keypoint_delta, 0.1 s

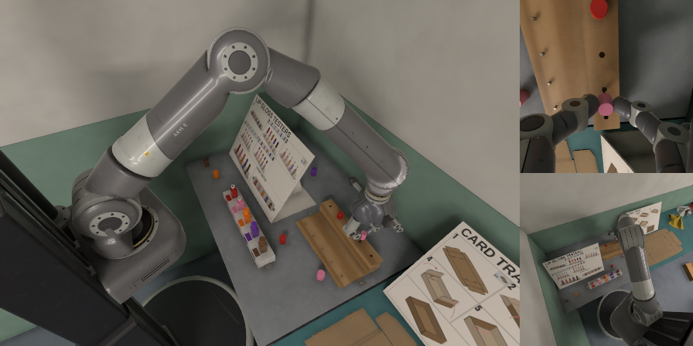R 287 716 442, 6 100 2, 94 -6 33, 13, tips 0 -20 175, 30 108 170, 0 17 178, -30 105 172. Base. Camera 831, -2 72 70, 100 3 0

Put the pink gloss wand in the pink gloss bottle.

R500471500513499504488501496t500509497i500501500m500486494r500504497 B500500500
